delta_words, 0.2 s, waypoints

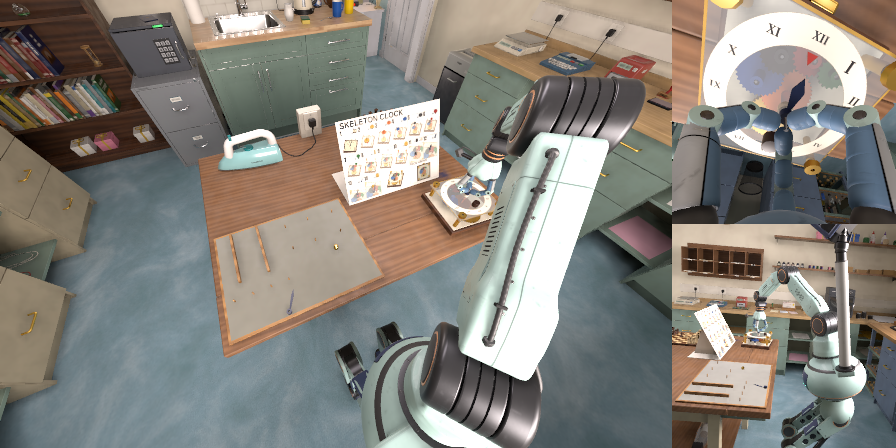R 464 580 545, 1 100 -1, 98 -1 21, 9, tips 0 -12 130, 11 6 130, -11 6 130. Base. Head -24 55. Camera 679, 0 82 57, 100 0 0

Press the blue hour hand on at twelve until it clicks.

R down 2 tipaway 0 open 10t500496501i505503501m496503501 B501500500 E501500
